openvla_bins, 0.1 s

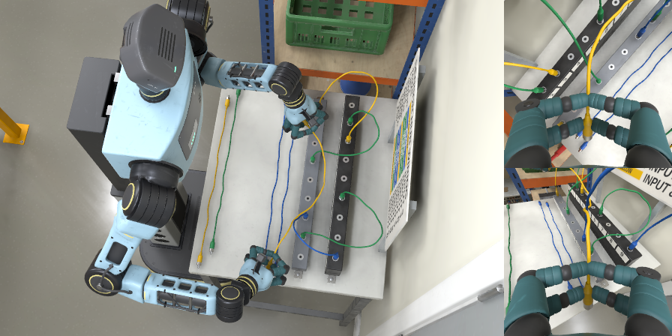R 61 232 1700, 52 -41 75, 82 49 -29, 0, tips 18 -5 106, 19 5 106, -19 11 107, -19 -11 106. L 163 -105 1804, 36 54 76, -83 56 -1, 0, tips 19 5 106, 19 -5 106, -19 -11 107, -19 11 107. Base. Camera 1849, -4 -33 -94

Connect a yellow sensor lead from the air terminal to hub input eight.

133 129 126 137 137 130 0 128 128 128 128 128 128 128 128 128 128 128 128 135 142 119 120 134 120 0 128 128 128 128 128 128 128 128 128 128 128 128 128 128 128
